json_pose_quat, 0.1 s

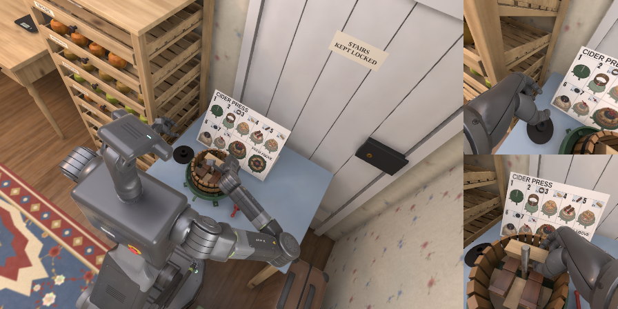R 412 -95 152, 17 47 -87, 99 -8 15, 16, tips 15 26 124, 15 69 125, 7 45 63, -10 43 56, -22 42 51. L 437 165 194, 49 -55 -67, -74 -67 0, 25, tips 15 -19 124, 15 -75 126, 7 -43 74, -10 -40 66, -21 -40 59. Base. Camera -195 -322 1225, 53 17 -83, 47 -87 13
{"right": {"position": [0.412, -0.095, 0.152], "rotation": [0.116, -0.699, -0.667, -0.231], "gripper": 0.016, "thumb": [0.015, 0.026, 0.124], "index": [0.015, 0.069, 0.125], "middle": [0.007, 0.045, 0.063], "ring": [-0.010, 0.043, 0.056], "little": [-0.022, 0.042, 0.051]}, "left": {"position": [0.437, 0.165, 0.194], "rotation": [0.165, 0.835, -0.372, 0.369], "gripper": 0.025, "thumb": [0.015, -0.019, 0.124], "index": [0.015, -0.075, 0.126], "middle": [0.007, -0.043, 0.074], "ring": [-0.010, -0.040, 0.066], "little": [-0.021, -0.040, 0.059]}, "base": [0.000, 0.000, 0.000]}

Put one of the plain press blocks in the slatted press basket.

{"right": {"position": [0.417, -0.095, 0.148], "rotation": [0.156, -0.711, -0.658, -0.193], "gripper": 0.001, "thumb": [0.016, 0.045, 0.118], "index": [0.018, 0.049, 0.119], "middle": [0.007, 0.044, 0.064]}, "left": {"index": [0.015, -0.075, 0.125], "middle": [0.007, -0.043, 0.075], "little": [-0.021, -0.039, 0.059]}}
